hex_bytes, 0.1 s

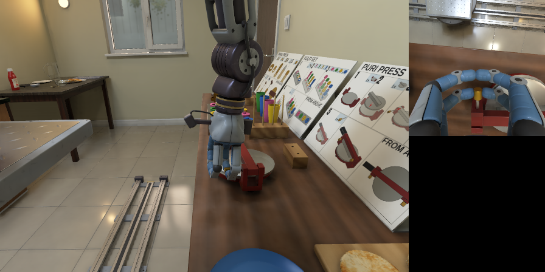R 27 280 464, -14 99 -3, -10 2 99, 0, tips 18 -8 130, 18 5 130, -18 15 131, -18 -13 130. Base. Camera 331, -1 37 93, 100 3 0

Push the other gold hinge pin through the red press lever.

7BB7F87F5800800800FEC800800800800800800800800800800800800800800800
